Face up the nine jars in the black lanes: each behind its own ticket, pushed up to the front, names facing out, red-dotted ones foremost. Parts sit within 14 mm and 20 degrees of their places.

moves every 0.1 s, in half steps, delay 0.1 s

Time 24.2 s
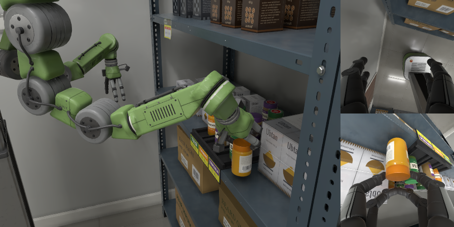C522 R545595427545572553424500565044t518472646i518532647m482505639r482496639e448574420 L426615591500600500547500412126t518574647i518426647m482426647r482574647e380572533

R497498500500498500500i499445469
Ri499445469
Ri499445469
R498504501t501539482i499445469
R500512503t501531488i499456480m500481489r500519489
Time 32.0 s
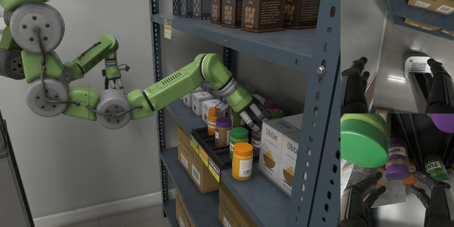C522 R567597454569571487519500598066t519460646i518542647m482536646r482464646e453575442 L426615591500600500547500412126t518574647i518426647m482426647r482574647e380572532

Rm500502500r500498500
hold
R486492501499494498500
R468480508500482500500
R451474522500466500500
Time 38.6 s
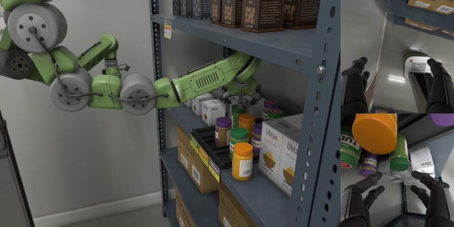C522 R558590496516566574402500521063t519460646i518540647m482539647r482461647e472563439 L426615591500600500547500412126t518574647i518426647m482426647r482574647e380572532

hold
hold
R499512508490500500500
R501528517484500503500t500503500i500497500m500497500r500503500
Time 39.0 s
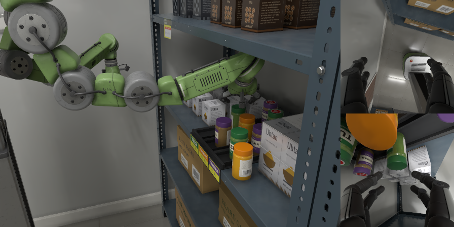C522 R557589497513566574401500517063t519460646i518540647m482539647r482461647e474562440 L426615591500600500547500412126t518574647i518426647m482426647r482574647e380572532

R501538520487500503500t500508500i500492500m500492500r500508500
R500540513493500501500t500512500i500488500m500488500r500512500
R498526507t500512500i500488500m500488500r500512500
R497508500t500505500i500488500m500488500r500511500
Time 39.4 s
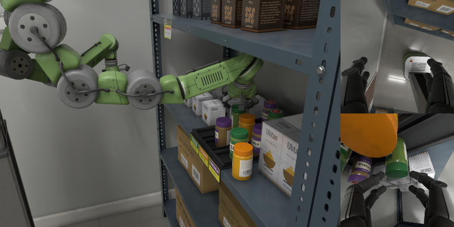C522 R558597500511572569401499517050t519467646i518533647m482533647r482468647e475562443 L426615592500600500547500412126t518574647i518426647m482426647r482574647e380572532

Rt500512497i500480495m500483495r500517495
Rt500526490i500461484m500468485r500533485
R497502500500504500500t500538482i500449471m500459473r500541473
R496500498500520500500i500450472m500470481r500530481
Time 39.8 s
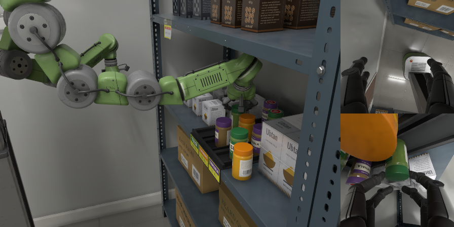C522 R558598500512572568401500517045t519469647i518530647m482512642r482488642e475562443 L426615591500600500547500412126t518574647i518426647m482426647r482574647e380572532

R489498496500538500500t500541481i500446469m500475484r500525484
R483498496500550500500m500475485r500525485
R481496495500558500500
R483496496502560499500
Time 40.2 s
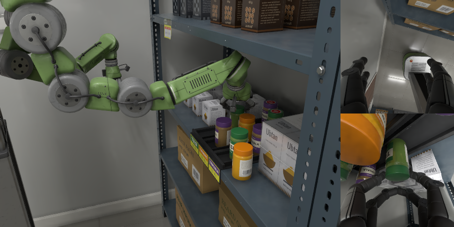C522 R557598499526572564408500538044t519471646i518531647m482505639r482495639e466568443 L426615591500600500547500412126t518574647i518426647m482426647r482574647e380572532

R485496497502560499500
R485498497500560500500
R485498497500560500500
R485498494500560500500
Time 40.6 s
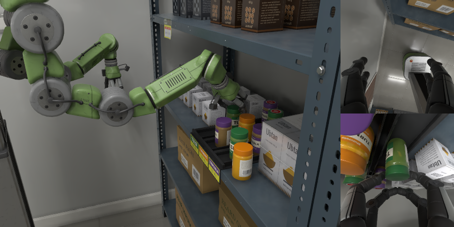C522 R554598498551572547432500574044t519471646i518531647m482505639r482495639e453574444 L426615591500600500547500412126t518574647i518426647m482426647r482574647e380572533

R485498494500560500500
R485498494500560500500
R485500494500558500500
R485500494500556500500
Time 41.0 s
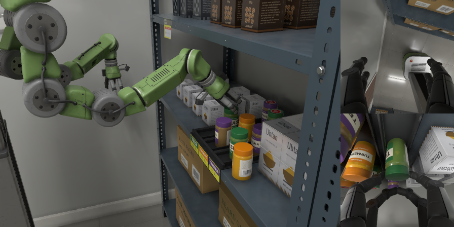C522 R552598497566572522469500595044t519471646i518531647m482505639r482495639e446576448 L426615591500600500547500412126t518574647i518426647m482426647r482574647e380572533

R486498496500556500500
R486498496500558500500
R485498494500560500500
R485498494500560500500
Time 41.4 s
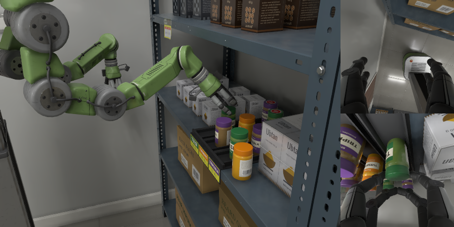C522 R550598495569572494509500600044t519471646i518531647m482505639r482495639e447573454 L426615592500600500547500412126t518574647i518426647m482426647r482574647e380572533

R483498496500558500500
R483498496500558500500
R485498494500560500500
R485498494501560502500
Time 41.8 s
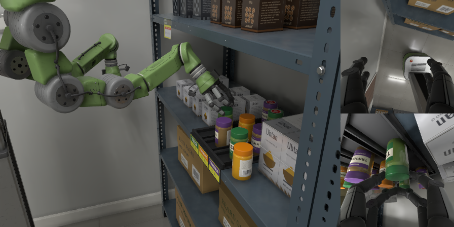C522 R546598494561572466549500587044t519471646i518531647m482505639r482495639e452567464 L426615592500600500547500412126t518574647i518426647m482426647r482574647e380572532

R485500494501558502500
R485500494500556500500
R485502494500554500500t499531488i500456480m500480488r500520488
R486504493500550500500t500511498i500483497m500493497r500507497
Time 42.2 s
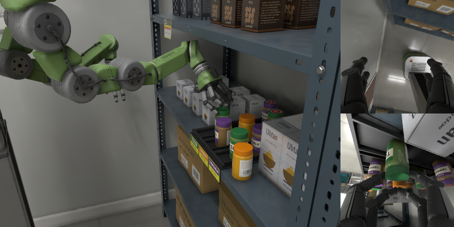C522 R543598492541572444580500560044t519471646i518531647m482505639r482495639e461557474 L426615592500600500547500412126t518574647i518426647m482426647r482574647e380572532

R489506493502542499500t500499500i500500501m500500501r500500501e543458530
R493506495501526502500i500501500m500501500r500499500
R496506495501510502500t500498500i500501500m500501500r500499500
Rt500498500i500501499m500501499r500499499
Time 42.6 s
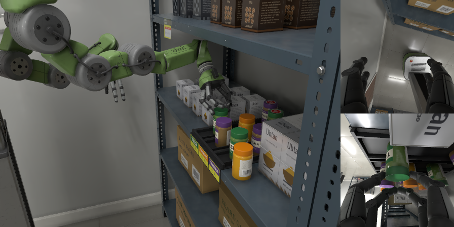C522 R541598491524572434594500535049t519469646i518533648m482507641r482493641e469548480 L426615592500600500547500412126t518574647i518426647m482426647r482574647e380572532

R497500497t500495500i500504499m500508501r500492501
R499496496500498500500t500489500i500510499m500524505r500476505
R501486479500492500500t500491500m500527505r500473505
R504472455499482498500t500496500i500504500m500522504r500478504
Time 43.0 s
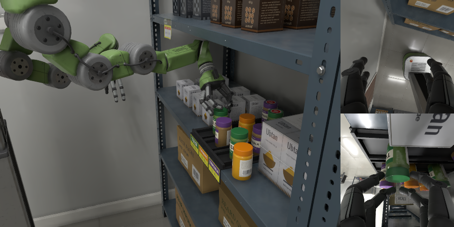C522 R541599491524572434594500534058t519463646i518537647m482515642r482485642e469547480 L426615592500600500547500412126t518574647i518426647m482426647r482574647e380572532

R507466430496474498500t500501500i500498500m500512502r500487502
R504466411495470497500t500503500m500506501
R505474402493468495500
R507484401493468495500m500502500r500498500
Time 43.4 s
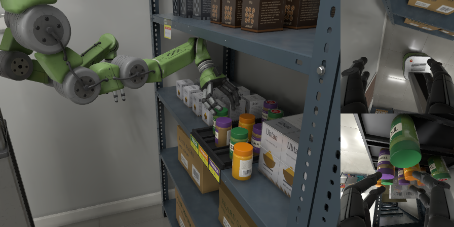C522 R542593479535570438587500549065t519460646i518540647m482537646r482463646e461557469 L426615592500600500547500412126t518574647i518426647m482426647r482574647e380572532

R508492403495468497500
R508494403495468497500
R506494412495470497500
R504496427495474497500
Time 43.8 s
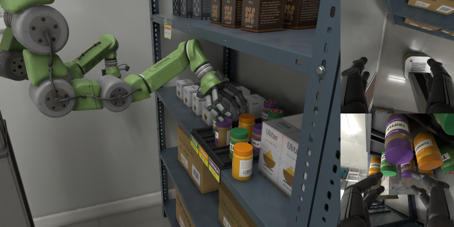C522 R545590459551567446573499568062t519461646i518540647m482538646r482461647e450569453 L426615592500600500547500412126t518574647i518426647m482426647r482574647e380572533

R502498455
R499498483499494498500
hold
hold
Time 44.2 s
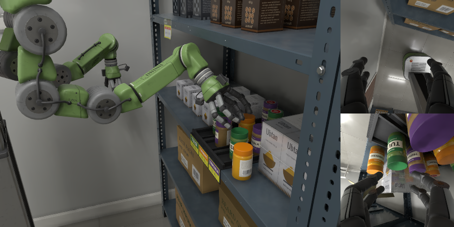C522 R545589449558566452564500577062t519461646i518540647m482538646r482461647e444573446 L426615591500600500547500412126t518574647i518426647m482426647r482574647e380572533

hold
hold
R505514491506502508500
R513530487511502514500t500503500i500497500m500497500r500503500
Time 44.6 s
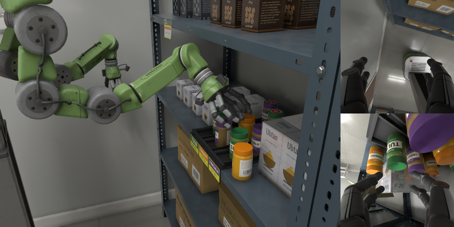C522 R546590450558566452564500577062t519461646i518540647m482538646r482461647e444573446 L426615592500600500547500412126t518574647i518426647m482426647r482574647e380572533

R514540486509500511500t500508500i500492500m500492500r500508500
R510540490t500512500i500488500m500488500r500512500
R502528496501500502500t500512500i500488500m500488500r500512500
Rt500501500i500492500m500489500r500512500
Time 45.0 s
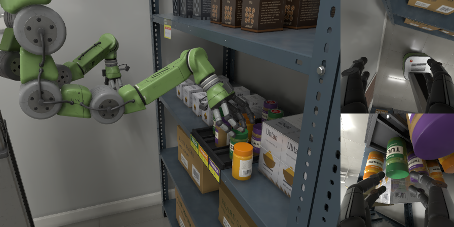C522 R548597447553572455564500577049t519468647i518533647m482532646r482467647e447573445 L426615591500600500547500412126t518574647i518426647m482426647r482574647e380572533

Rt500513496i500480495m500484495r500517495
Rt500527490i500461484m500468486r500532485
R500500497t500538482i500449472m500460475r500540474
R499482498500498500500t500537483m500471482r500529482
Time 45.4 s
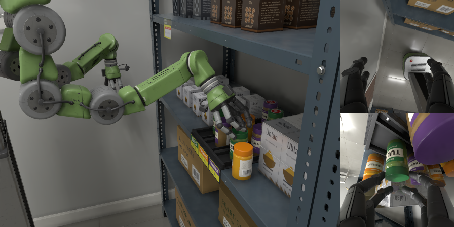C522 R548598447553572455565500576045t519470646i518531647m482512642r482488642e447573445 L426615592500600500547500412126t518574647i518426647m482426647r482574647e380572533

R498462504499498498500t500541481i500446470m500475485r500524486
R495446519495494491500t500540482m500476486
R491438536490488485500
R488424554484482477500
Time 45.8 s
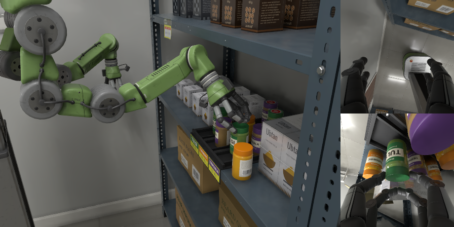C522 R548592449555570455563500578044t519471646i518531646m482505639r482495639e447572446 L426615591500600500547500412126t518574647i518426647m482426647r482574647e380572533

R489416566481478474500
R496424571482480476500
R503442573487482477500
R505466584492482484500
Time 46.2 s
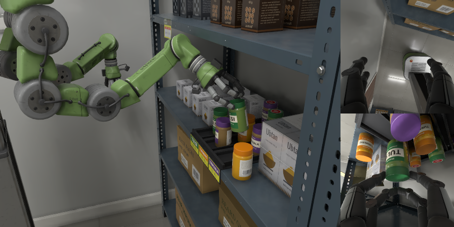C522 R547576462572555457552500586044t519471646i518531646m482505639r482495639e443572450 L426615592500600500547500412126t518574647i518426647m482426647r482574647e380572533

R502488594494484489500
R503500601498486494500
R505512600502486499500
R514524579504488505500
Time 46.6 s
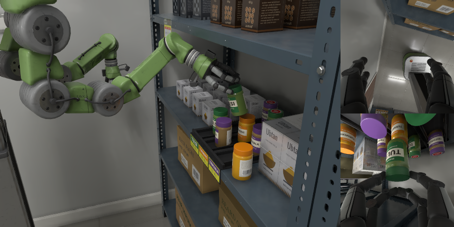C522 R548572481581546463542501591044t519471646i518531646m482505639r482495639e444571457 L426615591500600500547500412126t518574647i518426647m482426647r482574647e380572533

R525540552505490512500
R531560531509494524500
R531574516515496534500
R524568507516496536500
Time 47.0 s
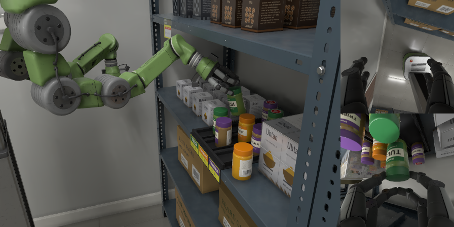C522 R553581495578554469536501593044t519471646i518531646m482505639r482495639e450568463 L426615592500600500547500412126t518574647i518426647m482426647r482574647e380572533

R514550504513496531500
R504526502508498519500
R499506498
hold
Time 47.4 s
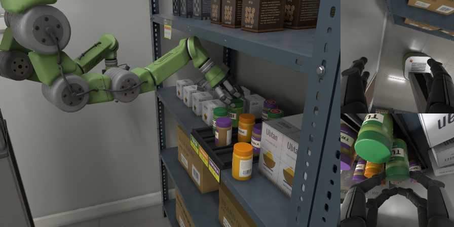C522 R556592497566571476534500594044t519471646i518531646m482505639r482495639e456564464 L426615592500600500547500412126t518574647i518426647m482426647r482574647e380572532

hold
R497508497
R496520495t499531489i500456481m500481489r500519489
R495526494t500511498i500484497m500493497r500507497
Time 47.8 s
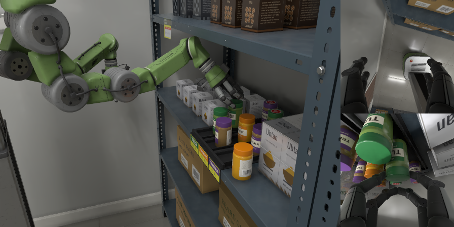C522 R556593496565572476534500594044t519471646i518531646m482505639r482495639e456564464 L426615592500600500547500412126t518574647i518426647m482426647r482574647e380572533

R495526497t500499500i500500501m500500501r500500501
R495516497i500501500m500501500r500499500
Rt500499499i500501499m500501499r500499499
Rt500499499i500501499m500501499r500498499
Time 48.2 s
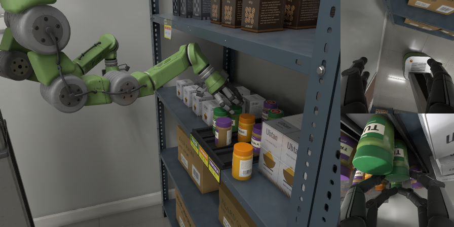C522 R556598496565572476534500594049t519469646i518533648m482507641r482494641e455566463 L426615592500600500547500412126t518574647i518426647m482426647r482574647e380572533

Rt500495500i500504500m500508502r500492502
R499498498t500487500i500511499m500524505r500476505
R491480492499504498500t500489501i500509500m500526506r500473506
R483460483499510496500t500495500i500504500m500522504r500478504
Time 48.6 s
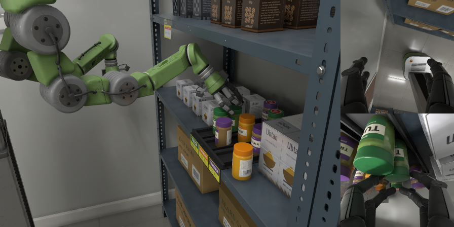C522 R555598496565572476534500594058t519463646i518538647m482515642r482485642e455566463 L426615592500600500547500412126t518574647i518426647m482426647r482574647e380572533

R469456463498516494500t500501500i500499500m500512502r500487502
R457466442496520493500t500504500i500496500m500506500
R446480422495522494500m500503500
R442490411496522495500m500502500r500498500
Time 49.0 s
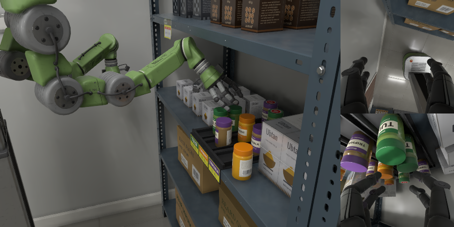C522 R550591489565569469543500590066t519459646i518541647m482537647r482463646e451567461 L426615592500600500547500412126t518574647i518426647m482426647r482574647e380572533

R446494415496522495500
R454496429497518497500
R472498456499512498500m500501500
hold
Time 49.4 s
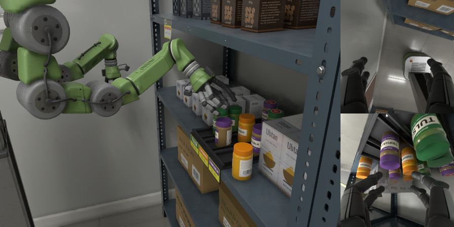C522 R539589473563566459555500584062t519461646i518539647m482538647r482461646e442571452 L426615591500600500547500412126t518574647i518426647m482426647r482574647e380572533

hold
hold
hold
hold
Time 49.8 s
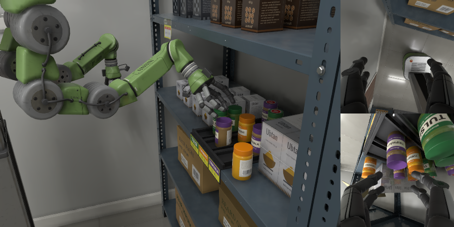C522 R538589471562566457557500582062t519461646i518539647m482539646r482461646e441571452 L426615592500600500547500412126t518574647i518426647m482426647r482574647e380572533

R504514492505500506500
R511528488509500514500t500503500i500497500m500497500r500503500
R513540487507500512500t500508500i500492500m500492500r500508500
R509540492t500512500i500488500m500488500r500512500
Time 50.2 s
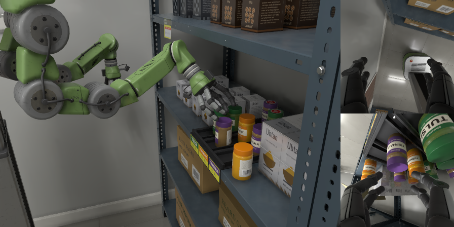C522 R539592469559570459557500582061t519461646i518539647m482539646r482462646e443571451 L426615592500600500547500412126t518574647i518426647m482426647r482574647e380572533

R503528495t500512500i500488500m500488500r500512500
Ri500500499m500488500r500511500
Rt500513496i500480494m500483495r500516495
Rt500526490i500460483m500468485r500532485
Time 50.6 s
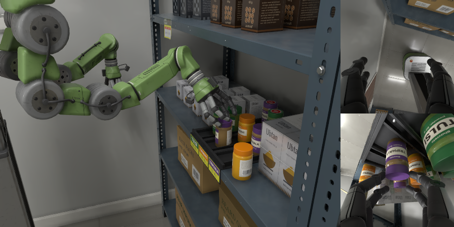C522 R540597469557572460557500582047t519470647i518533647m482525647r482474646e443572451 L426615592500600500547500412126t518574647i518426647m482426647r482574647e380572533

R500500500t500535483i500446472m500460475r500541475
R500484500m500471482r500529482
R500468497501498502500t500539482i500445470m500476486r500525486
R505462488503486500500m500476486r500524486
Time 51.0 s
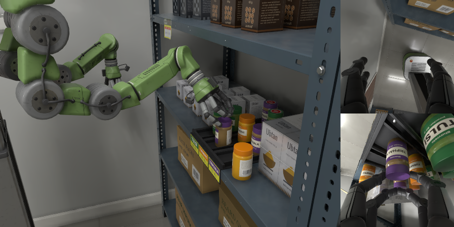C522 R540597469557572460557501582044t519472646i518532646m482505638r482495638e443572451 L426615592500600500547500412126t518574647i518426647m482426647r482574647e380572533

R511470478501474502500
R519482466500464500500
R523490458500460500500i500445471m500475484r500524484
R524496454500458500500
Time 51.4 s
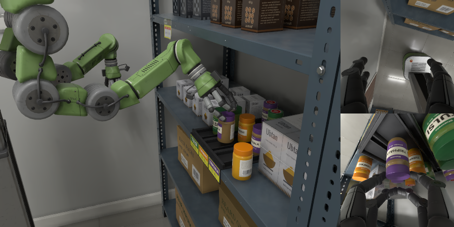C522 R543591465562573470543500590044t519472646i518532646m482505639r482495639e442572447 L426615592500600500547500412126t518574647i518426647m482426647r482574647e380572533

R526498453500458497500
R526498456500456497500
R523500455499458498500
R521502459499462498500
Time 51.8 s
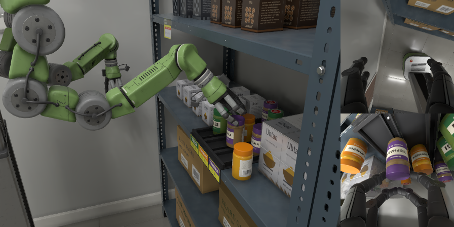C522 R549591457568572491514500599044t519472646i518532646m482505639r482495639e438575439 L426615591500600500547500412126t518574647i518426647m482426647r482574647e380572533

R518504465500468500500
R509502480500480500500
hold
R497498500
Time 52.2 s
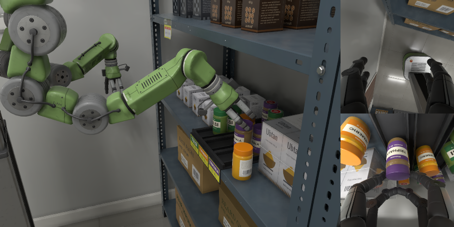C522 R553592450569572506492500600044t519472646i518532646m482505639r482495639e439575436 L426615591500600500547500412126t518574647i518426647m482426647r482574647e380572533

hold
hold
R499498498
R500504497
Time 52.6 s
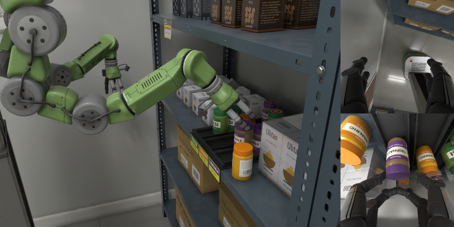C522 R553592451569572506491500600044t519472646i518532646m482505639r482495639e439575435 L426615592500600500547500412126t518574647i518426647m482426647r482574647e380572533

R500512497
R500522497t500520493i500469490m500487493r500513493
R502526499t500501500i500499500m500499500r500501500
R502522499t500499500i500501500m500501500r500499500
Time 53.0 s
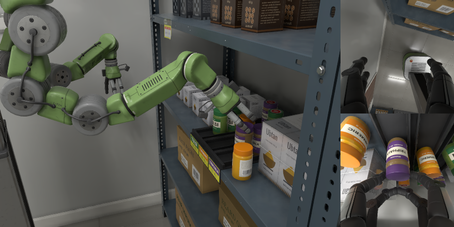C522 R553594450569572506491500600044t519472646i518532646m482505639r482495639e439576435 L426615591500600500547500412126t518574647i518426647m482426647r482574647e380572533

R500510500500500497500t500499500i500501500m500501500r500499500
Rt500498500i500501500m500501500r500499500
R497500500500500500500t500498500i500501500m500502500r500498500
Rt500491500i500508500m500516504r500484504
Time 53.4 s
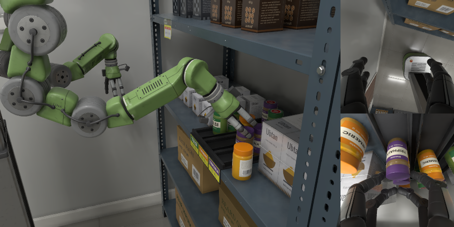C522 R554597450570572506491500600049t519469646i518535647m482507640r482493640e438577435 L426615591500600500547500412126t518574647i518426647m482426647r482574647e380572533

Rt500489500i500510500m500526505r500474505
R491490495500504500500t500492500i500508500m500526505r500474505
R475476489500510500500t500498500i500502500m500518503r500482503
R465466477502518499500t500502500i500498500m500510501r500490501
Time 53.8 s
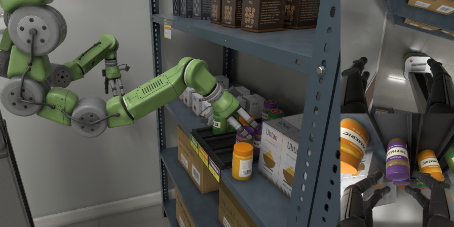C522 R553597450569572505492500600068t519459646i518543647m482529645r482471645e438577435 L426615591500600500547500412126t518574647i518426647m482426647r482574647e380572533

R465468461500522500500i500496500
R473474439500526500500i500496500
R482482419500530500500
R492488411498530501500
